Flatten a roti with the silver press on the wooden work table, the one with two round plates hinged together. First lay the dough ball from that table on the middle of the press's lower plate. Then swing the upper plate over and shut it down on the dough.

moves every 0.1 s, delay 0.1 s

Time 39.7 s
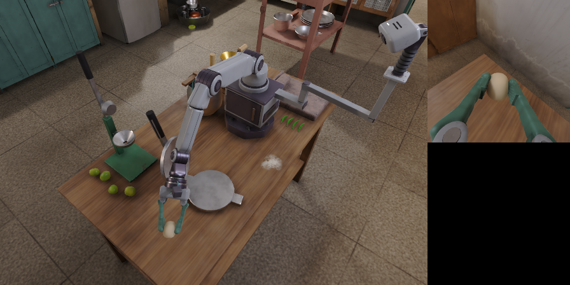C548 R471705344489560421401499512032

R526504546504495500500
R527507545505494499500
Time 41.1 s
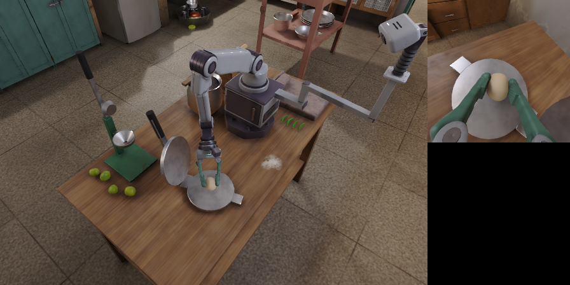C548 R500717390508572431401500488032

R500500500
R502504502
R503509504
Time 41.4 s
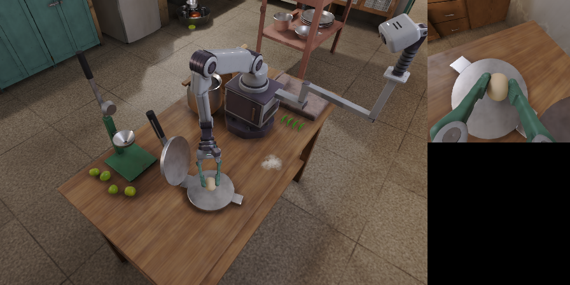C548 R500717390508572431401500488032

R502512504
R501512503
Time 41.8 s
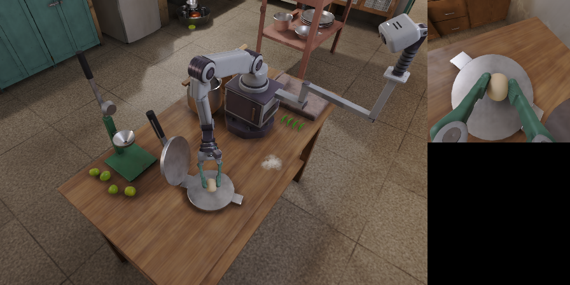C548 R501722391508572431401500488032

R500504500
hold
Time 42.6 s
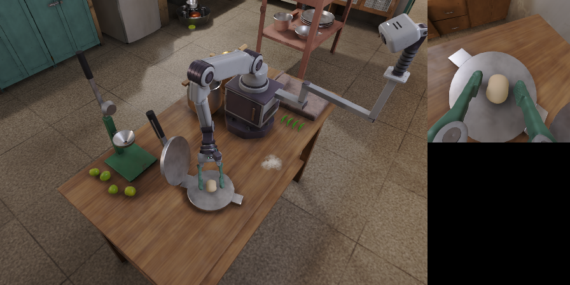C548 R501724391508572431401500488062

R497477502500499500500
R494466502498498502500
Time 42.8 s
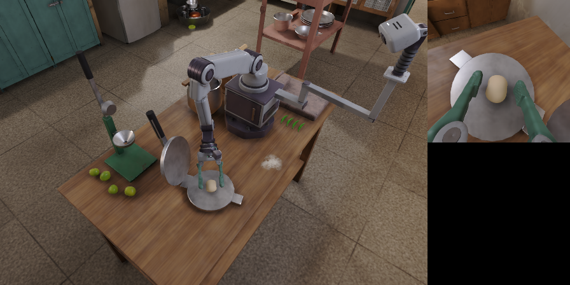C548 R500719392509572431401500488062

R492459501495496504500
R489453500494494505500
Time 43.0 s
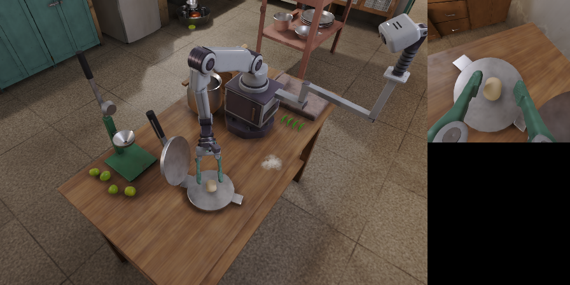C548 R499710392508570429401497485062

R487451499493492505500
R486450499493491505500
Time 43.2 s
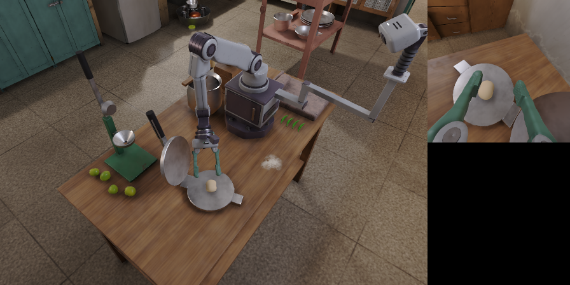C548 R496699391510566426402492480062

R486451499494491504500
R484450500495492503500
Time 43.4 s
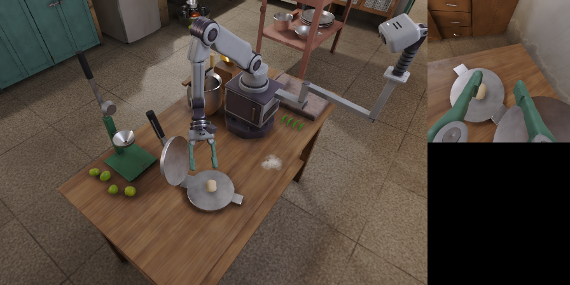C548 R493689391513563424404488474062

R483451500497492502500
R483452500498491501500
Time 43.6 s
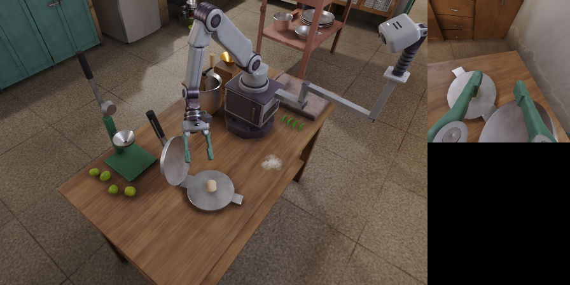C548 R489678391516562423406485469062

R482453501499491500500
R480454503500491499500
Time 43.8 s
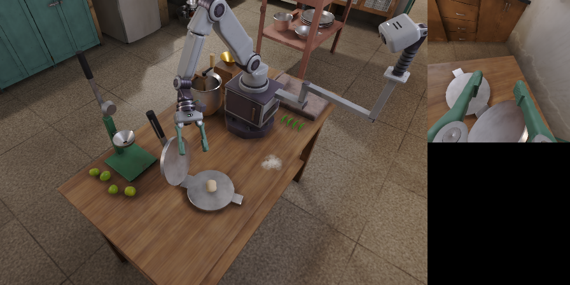C548 R484668391521561423408485463062

R479455505502491498500
R477457508503492497500
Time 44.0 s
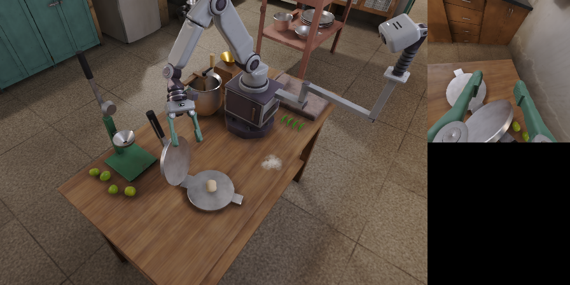C548 R480658392527561425411486457062

R474460510504492496500
R471465514506492495500
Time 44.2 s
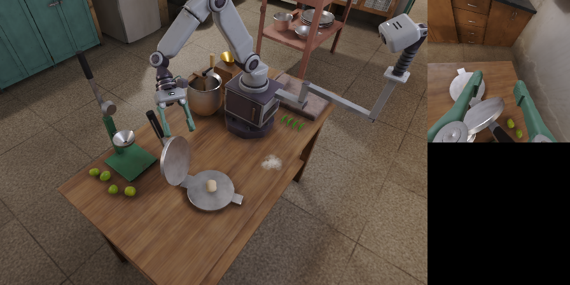C548 R474648393533562429413489451062

R469472518507492494500
R467484524508492493500
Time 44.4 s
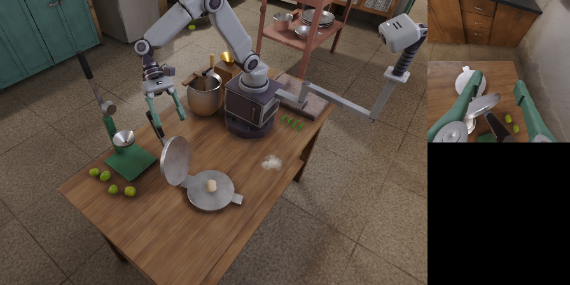C548 R467642397539565434416496446062

R467497528508492493500
R473509528508493493500
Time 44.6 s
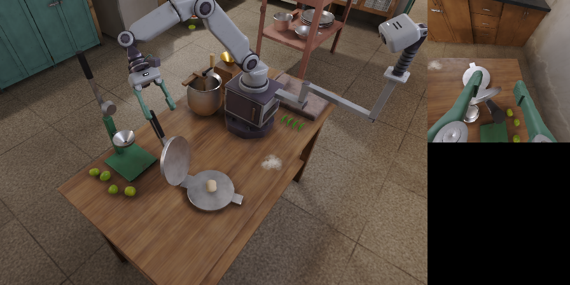C548 R460641403546566441420504441062

R480516524507494494500
R486516518504496496500
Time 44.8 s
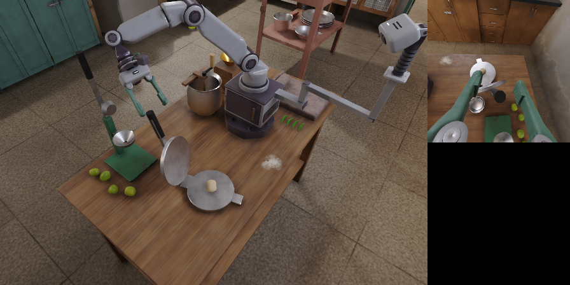C548 R455644409552567447423511437062

R490514514502498498500
R495509508
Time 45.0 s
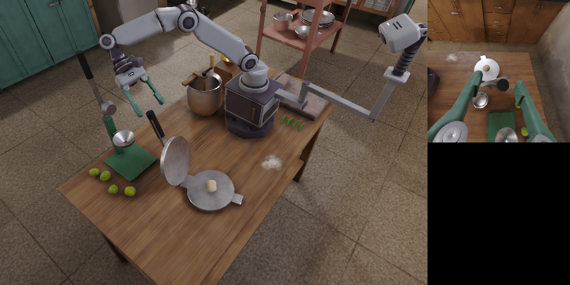C548 R453647412554567449424513436062

hold
hold
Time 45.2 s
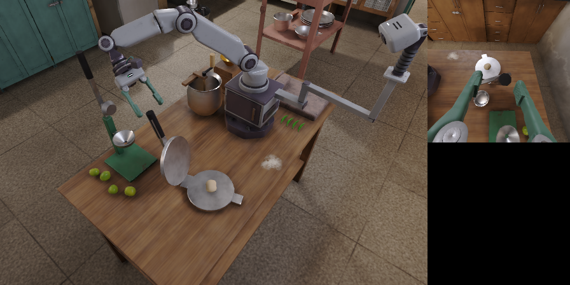C548 R452648413554567449424513436062

hold
hold
R502508493500500500497
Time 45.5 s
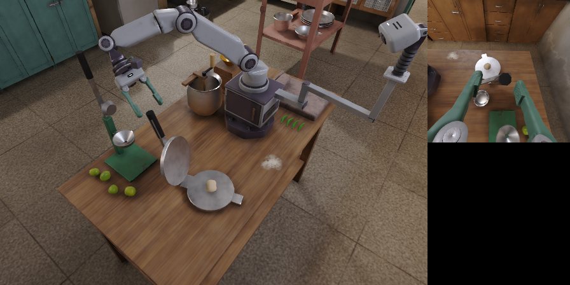C548 R452648413554567449424513436062

R504517487500500500493
R507522485
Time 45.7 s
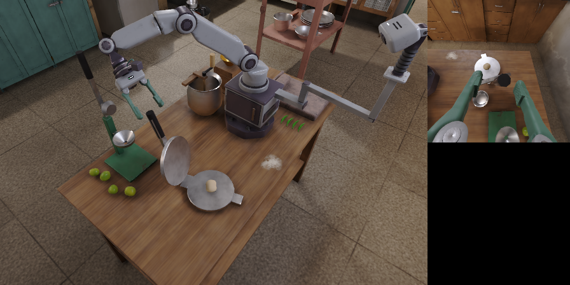C548 R453651410554567449424513436055

R509523487500500500495
R509523489
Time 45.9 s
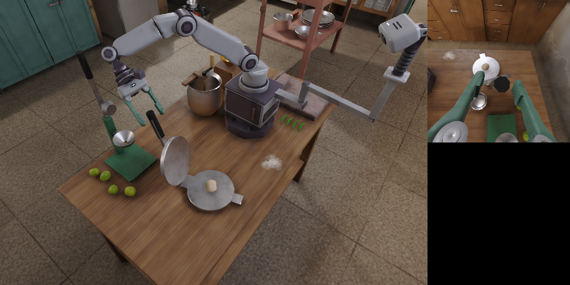C548 R455656407554567449424513436051

R508520491500500500495
R507515493
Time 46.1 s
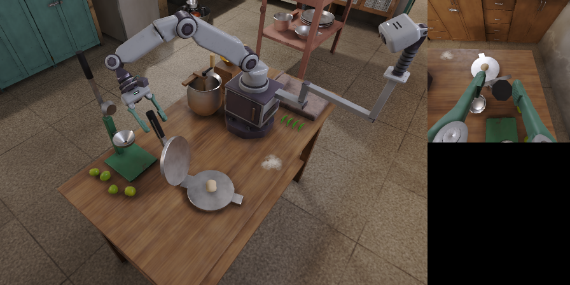C548 R457661405554567449424513436046

R506511495
R503506498
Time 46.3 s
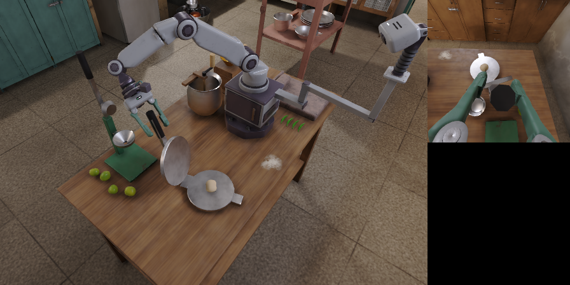C548 R458663404554567449424513436046

hold
hold
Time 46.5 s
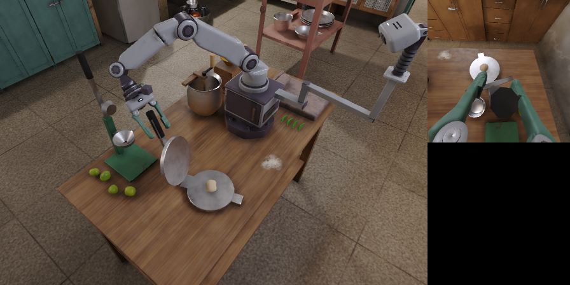C548 R459664404554567449424513436046

R500500500500500500467
hold
hold
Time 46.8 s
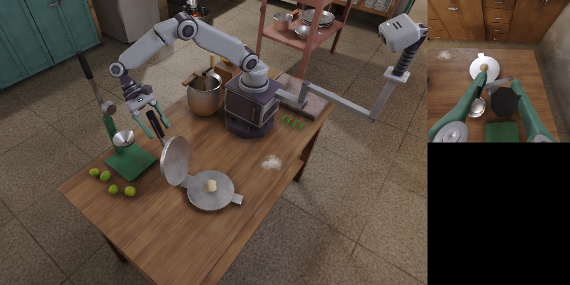C548 R459664404554567449424513436037

hold
hold
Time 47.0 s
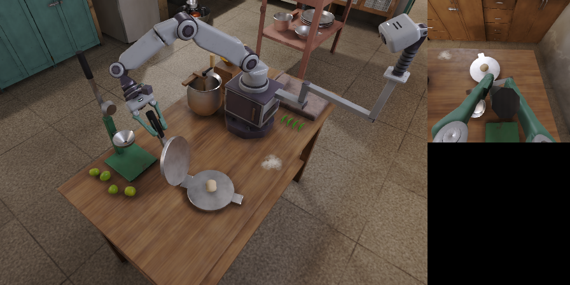C548 R459664404555567450424514436020

hold
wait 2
R508497496498501503500
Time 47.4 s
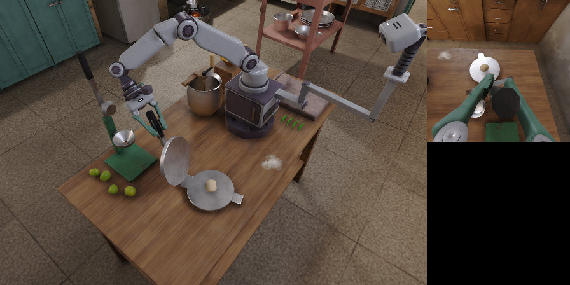C548 R459664404555567450424514436020

R520494492497501505500
R532492488496501506500
